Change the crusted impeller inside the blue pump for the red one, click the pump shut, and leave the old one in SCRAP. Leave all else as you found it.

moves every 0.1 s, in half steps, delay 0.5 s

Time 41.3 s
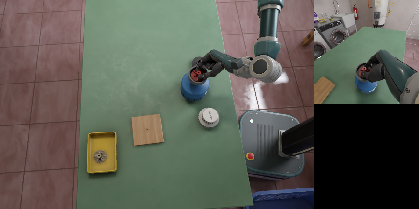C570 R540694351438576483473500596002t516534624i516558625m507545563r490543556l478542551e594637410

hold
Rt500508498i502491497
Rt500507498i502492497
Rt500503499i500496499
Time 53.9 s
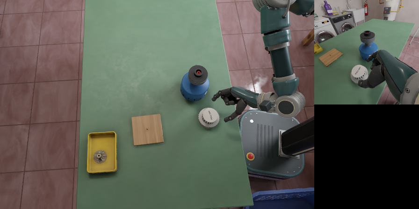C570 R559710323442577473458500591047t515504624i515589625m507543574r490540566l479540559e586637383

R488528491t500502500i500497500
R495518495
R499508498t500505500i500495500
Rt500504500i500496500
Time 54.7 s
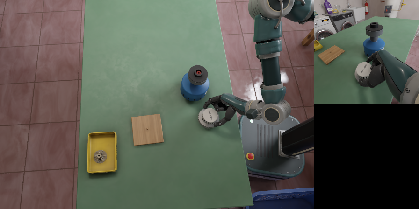C570 R552719320442577473458500591039t515510624i515583625m506543574r490540566l479539560e584643380

Rt501520497i502481497m500500497r500500497l501500497
Rt501521496i502479496m500500497r500500497
Rt501522496m500500497r500500497l501501498
Rm500500497r500500497l501500498
Rt502521497m500500497r500500497l500500498
hold
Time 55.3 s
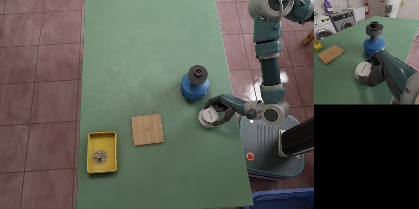C570 R552719320442577473458500591031t515514624i516578625m506543572r490540564l478540558e584643380

R500498498m500500497r500501497l500500498
R500488498
R502470499m500501497l500501498
R501444504502502499500
R496422507502504499500r499501499l500501499
R495408511500506498500
R495402513500506498500
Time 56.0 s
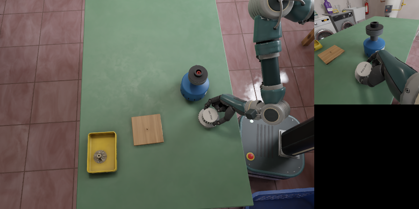C570 R552719320442577473458500591031t515515624i516578625m506543566r490540559l479540554e584643380

R492400517500508498500m500501499r500502499l500501499
R491402522501508496500
R483416537501508496500
R474432558503508497500
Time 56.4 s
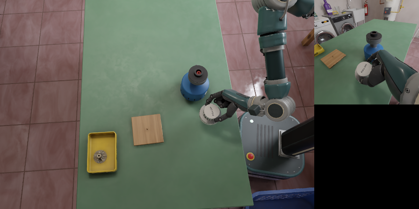C570 R552708321442577474459500591031t515515624i516578625m506544563r490541557l478541552e586636382

R466458576503508497500
R462482584500508498500
R466498576500508498500
R474504560502506499500
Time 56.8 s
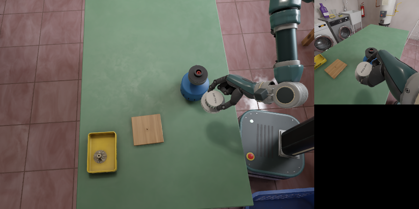C570 R550687326443579478464500593032t515515624i516578625m506545562r490543556l478542551e591624389

R486514534
R495524511
R500522500
R500512498
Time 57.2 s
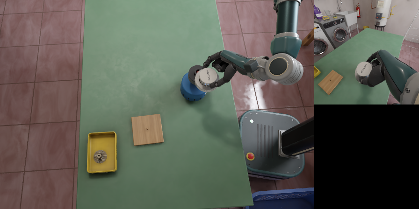C570 R543677341444581482469500595032t515515624i516578625m506545562r490543556l478542551e597620402

R502504499
hold
hold
R503500497
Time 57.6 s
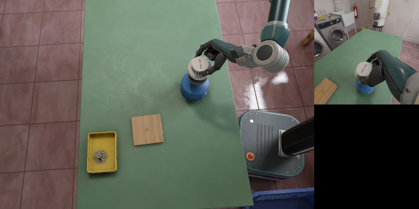C570 R539680351444581484472500596032t515515624i516578625m506545562r490543556l478542551e599622408

hold
hold
hold
R503500497500500502500
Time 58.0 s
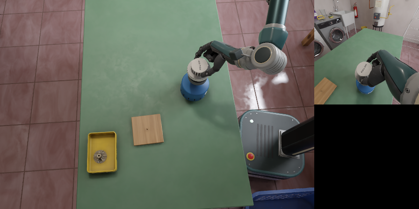C570 R539682351444581484472500596032t515515624i516578625m506545562r490543556l478542551e598623408

R507504496497500503500
R509508496495500503500
R507508497
R503508497
R503508497
R502508499
R502508499
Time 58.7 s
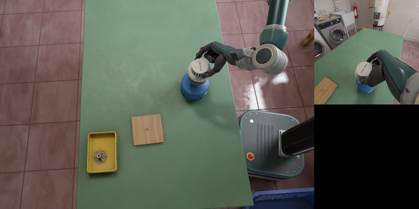C570 R540683350443580483472501596032t515515624i516578625m506545562r490543556l478542551e598623409

R502508499
R505506497
R507504497
R506506499499500504500
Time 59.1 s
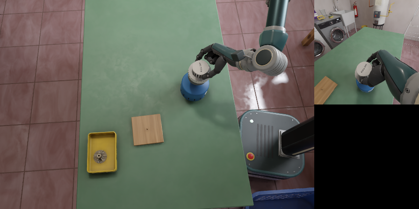C570 R540685350442580482472502596032t515515624i516578625m506545562r490543556l478542551e598625409

R504510499499500506500t503521496
R500498498500500500500
R500496498
hold
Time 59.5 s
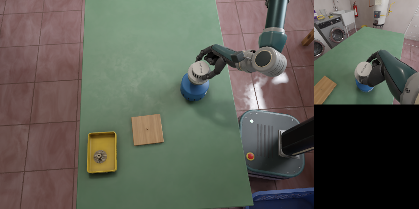C570 R540686350442580482472501596032t515515624i516578625m506545562r490543556l478542551e597625409

hold
hold
hold
R502500499500500502500
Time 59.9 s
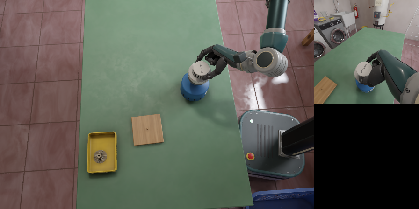C570 R541686350441579482472501596032t516515624i516578625m506545562r490543556l478542551e597626409

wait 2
R502502499
R502506499
R502510499
R500512498
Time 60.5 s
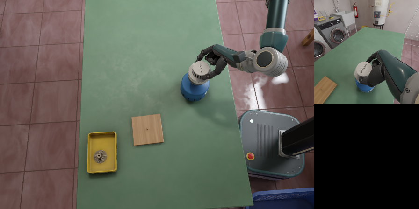C570 R541686350441578482472501596032t516515624i516578625m506545562r490543556l478542551e597626409

R501512496
R501510496
R503506497
Rt499520496
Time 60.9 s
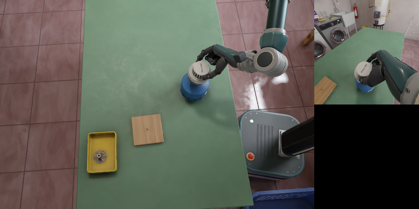C570 R541687351440578482472501596032t516514624i516578625m506545562r490543556l478542551e597626409

hold
R503498497500500500500
hold
hold
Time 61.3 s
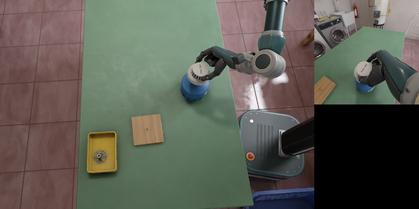C570 R541689351440578482472501596032t517515624i516578625m506545562r490543556l478542551e597627409

hold
hold
hold
R505500497
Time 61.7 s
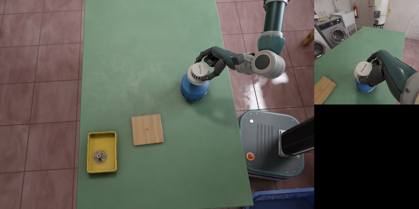C570 R540689351440578482472501596032t517515624i516578625m506545562r490543556l478542551e597627409

hold
hold
hold
R505502497
hold
hold
hold
Rt498520496
hold
hold
R505502497
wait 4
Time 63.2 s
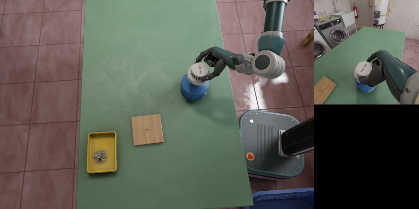C570 R540690351440578482472501596032t516515624i516578625m506545562r490543556l478542551e597628409

hold
hold
R505504497
hold
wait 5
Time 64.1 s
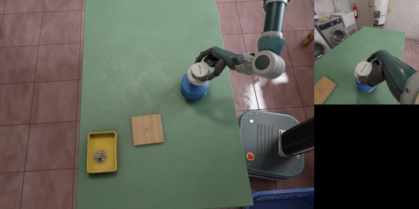C570 R540690351440578482472501596032t516515624i516578625m506545562r490543556l478542551e596628409

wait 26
R502510499t498524495i502475494
R500516498t498528494i502471493
R500526498t498529493
R500534498
R500536500t501529493
R500534500
hold
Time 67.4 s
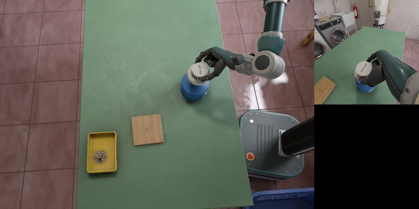C570 R540690351440578482472501596032t516515624i516578625m506545562r490543556l478542551e596628409

hold
R499512498
R499496498t498522496i500478495
R499494498t499507499i500492499
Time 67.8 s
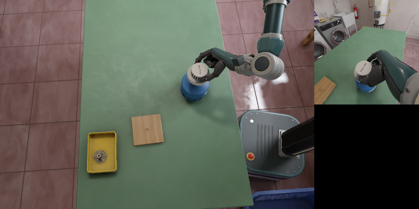C570 R540691351438577482472501596031t518515624i517578625m506545562r490543556l478542551e596629409

Rt502500500i502500500
Rt503499500i502501500
Rt502499500i501502500
Rt501499500i500502500
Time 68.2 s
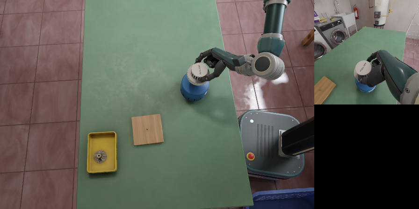C570 R540691351439577482472500596031t519515624i517578625m506545562r490543556l478542551e596629409

Rt500495500i500506500m500499502r500499501l500499501
Rt498493500i499507500m500499506r500500503l500500503
Rt497495500i498505500r500499505l500499504
Rm500500506r500497505l501498506
Rt498500500m500500506r500498505
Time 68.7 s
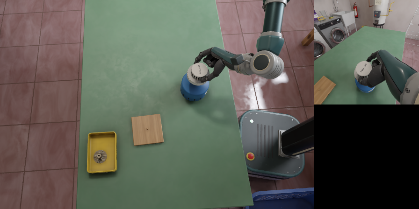C570 R540691351440578482472501596036t519512624i517580625m506545562r490543556l478542551e596628409

Rm500499505r500499505l501500502
R502496499t500498500i500502500r500500502l500500502
R508484500t500493500i500507500r500500502
R516470502t500498500i500502500m500500501
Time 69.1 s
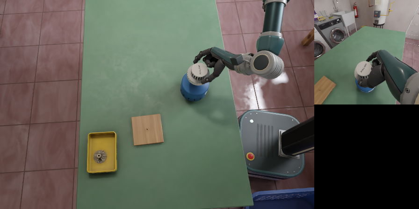C570 R540690351440578482472501596044t517506624i516587625m506544568r490542560l478541554e596628409

R535448508t500495500i500505500l501499501
R556430513t500491500i500509500
R568424518t500490500i500510500
R566430517e547446527
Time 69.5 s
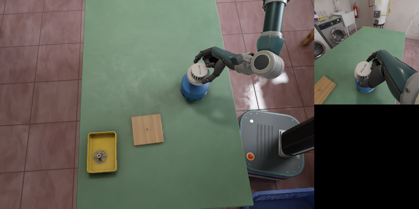C570 R540690351440578482472501596046t515505624i515588625m506543574r490540565l478540559e596628409

R549448511e546442515
R532466505e531462507
R516484502e515486506
hold
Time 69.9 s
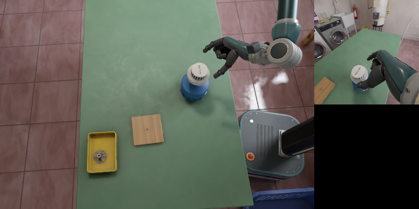C570 R549678353440578482472501596061t515495624i515599625m506543574r490540566l479539560e601622413

hold
hold
hold
hold
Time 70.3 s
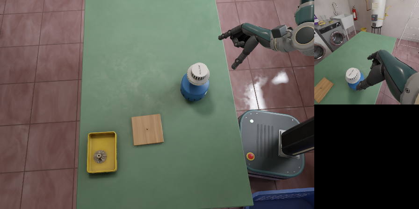C570 R559667356440578482472501596065t515492624i515601625m506543574r490540566l479539560e610612417

hold
hold
hold
hold
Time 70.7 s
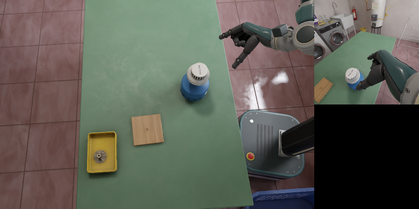C570 R559668356440578482472501596065t515492624i515601625m506543574r490540566l479539560e611611417

hold
hold
hold
hold
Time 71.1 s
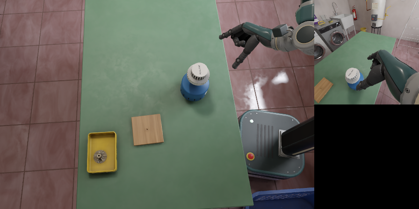C570 R559668356440578482472501596065t515492624i515601625m506543574r490540566l479539560e611611417

hold
hold
hold
hold
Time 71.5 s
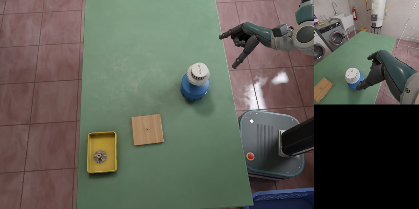C570 R559668356440578482472501596065t515492624i515601625m506543574r490540566l479539560e611611417

done
